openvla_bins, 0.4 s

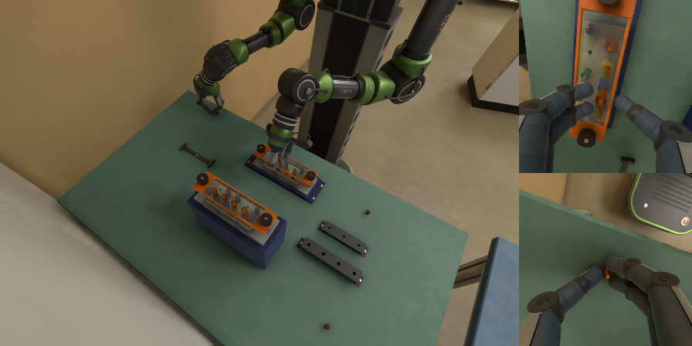R -180 -240 1029, 2 53 85, 99 13 -11, 4, tips 0 -12 146, 12 9 147, -12 10 147. L 60 -43 808, 2 50 86, -51 75 -42, 23, tips 0 19 146, 12 -21 147, -12 -20 147. Base. Camera 763, -2 -53 -85

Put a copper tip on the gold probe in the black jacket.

128 126 123 129 128 127 0 128 132 127 128 129 128 128 126 128 160 130 100 126 119 113 43 128 128 128 128 130 128 128 130 128 128 128 128
